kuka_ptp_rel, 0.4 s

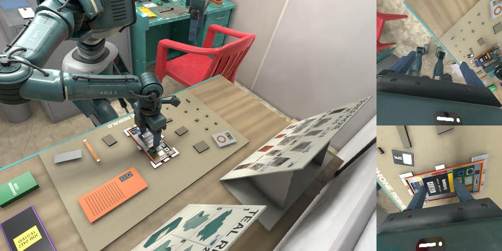R joints 61 80 -74 116 80 -81 -19, 364 -372 29, -1 1 -100, 82 -57 -1, 67. L joints 111 6 -86 83 -70 98 -101, 414 -48 273, 0 0 -100, 0 -100 0, 110. Torso joints 406. Base. Camera 543 -834 614, -9 69 -72, 96 25 12

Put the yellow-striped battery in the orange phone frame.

R: PTP_REL {A1 -0.09, A2 -0.01, A3 -0.06, A4 -0.06, A5 -0.08, A6 0.13, A7 -0.03}
R: GRIP(76.9)
